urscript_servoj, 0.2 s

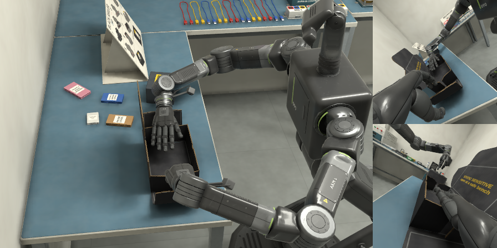R joints 61 41 -61 84 121 -58 -58, 492 -84 13, -10 44 -89, 18 89 42, 28, tips 55 104 74, 26 141 101, 4 153 102, -17 145 98, -40 122 86. L joints 80 58 -61 83 126 -82 -63, 490 255 148, 1 -25 -97, -5 97 -25, 59, tips 15 -11 124, 24 -84 125, 6 -85 125, -10 -41 66, -21 -39 59. Torso joints 247. Base. Camera 615 1183 1175, -10 -76 -64, -99 12 1
servoj([1.0577, 0.7241, -1.0619, 1.4667, 2.1065, -1.0197, -1.0057]) # right
rq_move(182) # right
set_thumb([0.055, 0.104, 0.074]) # right
set_index([0.026, 0.141, 0.101]) # right
set_middle([0.004, 0.153, 0.102]) # right
set_ring([-0.017, 0.145, 0.098]) # right
set_little([-0.040, 0.122, 0.086]) # right
servoj([1.3938, 1.0141, -1.0608, 1.4429, 2.1962, -1.4234, -1.0922]) # left
rq_move(100) # left
set_thumb([0.015, -0.011, 0.124]) # left
set_index([0.024, -0.084, 0.125]) # left
set_middle([0.006, -0.085, 0.125]) # left
set_ring([-0.010, -0.041, 0.066]) # left
set_little([-0.021, -0.039, 0.059]) # left
set_torso([0.247])
set_base([0.000, 0.000, 0.0000])

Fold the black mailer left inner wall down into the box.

servoj([1.0320, 0.7093, -1.0538, 1.4317, 2.1380, -1.0356, -1.0379]) # right
rq_move(181) # right
set_thumb([0.056, 0.103, 0.075]) # right
set_index([0.026, 0.143, 0.097]) # right
set_ring([-0.018, 0.144, 0.098]) # right
set_little([-0.040, 0.123, 0.084]) # right
servoj([1.3463, 1.0616, -1.0479, 1.3628, 2.2695, -1.4558, -1.2148]) # left
rq_move(114) # left
set_thumb([0.015, -0.013, 0.124]) # left
set_index([0.024, -0.081, 0.125]) # left
set_middle([0.006, -0.082, 0.125]) # left
set_ring([-0.010, -0.040, 0.066]) # left
set_base([0.000, 0.000, -0.0001])
